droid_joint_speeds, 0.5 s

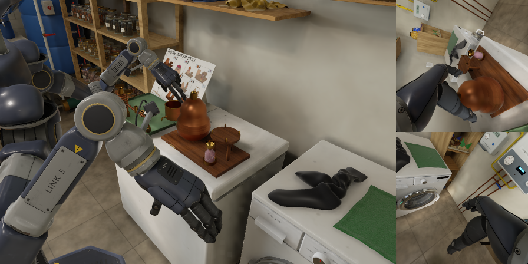R joints 102 79 -43 109 66 -106 34, 312 -528 316, 5 1 -100, 71 -70 3, 96, tips 15 -12 123, 21 106 124, 4 106 125, -13 107 122, -28 104 102. L joints 30 60 -38 93 58 -90 -52, 573 139 243, 47 11 -87, -23 97 0, 96, tips 15 13 123, 24 -104 125, 6 -106 126, -10 -40 66, -21 -39 60. Torso joints 601. Base. Camera 169 -837 712, 40 75 -53, 89 -46 2

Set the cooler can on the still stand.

[0.00, 0.00, 0.00, 0.00, 0.00, 0.00, 0.00, 0.00, 0.000, 0.000, 0.000, 0.000, 0.000, 0.000, 0.000, 0.000, 0.000, 0.000, 0.000, 0.000, 0.000, 0.000, 0.000, 0.31, 0.05, 0.13, -0.39, 0.11, 0.07, -0.49, 0.00, 0.000, 0.000, 0.000, 0.000, 0.000, 0.000, 0.000, 0.000, 0.000, 0.000, 0.000, 0.000, 0.000, 0.000, 0.000, -0.002, 0.000, 0.000, 0.000]
